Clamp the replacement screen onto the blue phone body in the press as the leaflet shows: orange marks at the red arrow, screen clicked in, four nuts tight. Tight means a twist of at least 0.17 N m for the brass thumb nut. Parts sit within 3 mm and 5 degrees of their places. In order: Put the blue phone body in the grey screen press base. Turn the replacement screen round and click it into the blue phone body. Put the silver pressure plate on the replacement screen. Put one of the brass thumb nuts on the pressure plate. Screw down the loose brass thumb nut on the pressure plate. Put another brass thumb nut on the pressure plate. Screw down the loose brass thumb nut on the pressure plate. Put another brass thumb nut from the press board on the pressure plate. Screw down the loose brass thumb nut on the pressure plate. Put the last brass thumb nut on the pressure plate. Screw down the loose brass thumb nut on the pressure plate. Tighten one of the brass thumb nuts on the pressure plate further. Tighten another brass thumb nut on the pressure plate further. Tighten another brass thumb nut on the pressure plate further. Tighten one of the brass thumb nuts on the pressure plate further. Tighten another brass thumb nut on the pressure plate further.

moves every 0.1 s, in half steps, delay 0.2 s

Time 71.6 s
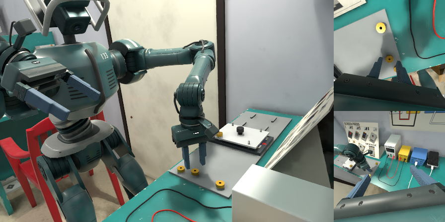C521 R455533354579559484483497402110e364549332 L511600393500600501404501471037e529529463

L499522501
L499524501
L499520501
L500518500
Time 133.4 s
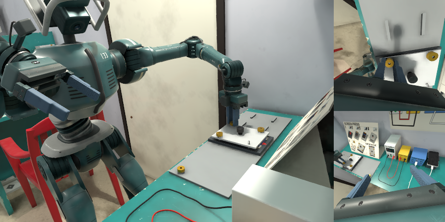C521 R455533354579559484483497402110e363549332 L555599457500600500535500407021e527528525

L500500500500614500500e499494501
L500500500500614500500
L500500500500614500500
L500500500500614500500
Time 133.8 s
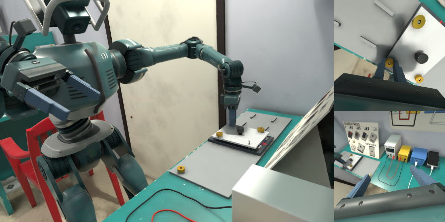C521 R455533354579559484483497402110e364549332 L555599457500600500454500411021e527528525

L500500500500614500500
L500500500500614500500
L500500500500614500500e500498500
L500500500500614500500
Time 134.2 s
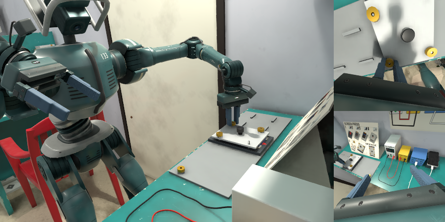C521 R455533354579559484483497402110e364549332 L555599457500600500403500476021e527529525

L500500500500616500500
L500500500500616500500e500494497
L500500500500614500500
L500500500500614500500
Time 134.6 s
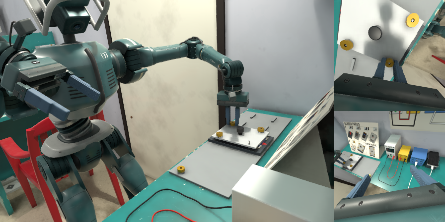C521 R455533354579559484483497401110e363549332 L555599457500600500418500557021e527529525

L500500500500614500500
L500500500500614500500
L500500500500614500500
L500500500500614500500e499494501
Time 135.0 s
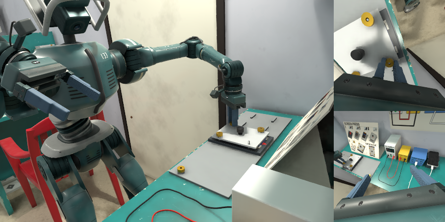C521 R455533354579559484483497402110e364549332 L555599457500600500488500599021e527528525

L500500500500610500500
L500500500500576500500
L500500500500532500500
hold
